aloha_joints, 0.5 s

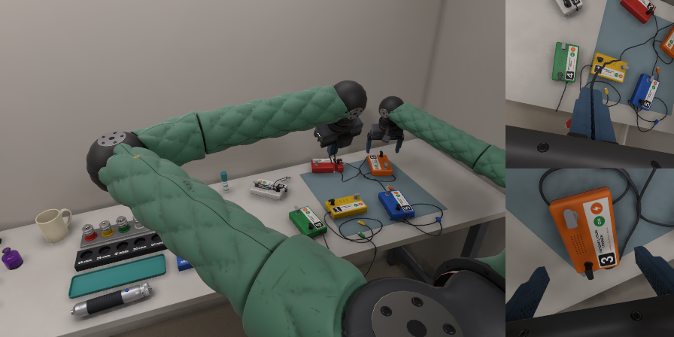R joints 55 31 -42 68 42 -90 42, 1007 -374 96, 22 -9 -97, 38 92 0, 102. L joints 95 35 -89 122 68 -84 -88, 704 7 344, 45 -9 -89, 4 -99 12, 1. Torso joints 738. Camera -66 406 845, 82 -18 -54, -26 -96 -8
[1.656, 0.614, -1.560, 2.132, 1.182, -1.467, -1.533, 0.01, 0.957, 0.541, -0.735, 1.194, 0.728, -1.579, 0.735, 0.93, 0.738]

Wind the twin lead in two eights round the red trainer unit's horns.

[1.655, 0.613, -1.560, 2.131, 1.182, -1.467, -1.534, 0.00, 0.921, 0.521, -0.742, 1.154, 0.708, -1.517, 0.721, 0.93, 0.738]
